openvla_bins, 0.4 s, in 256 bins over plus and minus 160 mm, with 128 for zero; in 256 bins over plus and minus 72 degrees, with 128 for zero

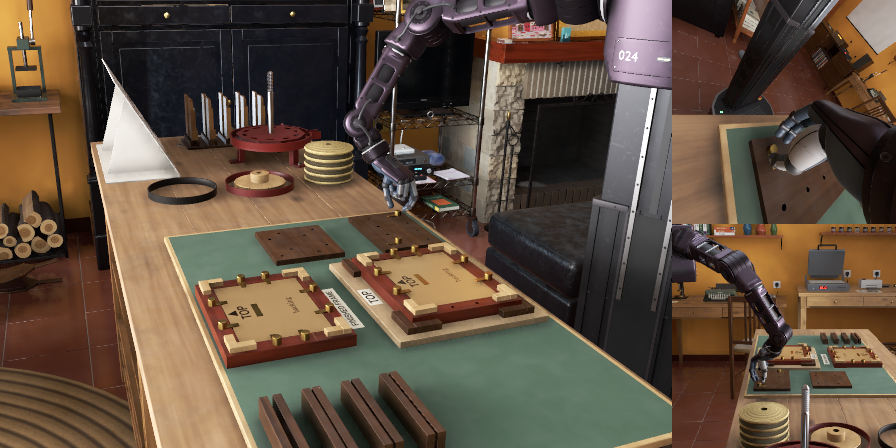R 140 -43 1600, -2 94 35, 91 16 -39, 22, tips 12 22 104, 20 57 105, 5 57 105, -8 34 55, -18 33 50. Base. Camera 568, 2 -94 -35

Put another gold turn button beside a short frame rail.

128 136 131 128 126 127 69 128 128 128 128 128 128 128 128 128 128 128 128 128 128 128 128 128 128
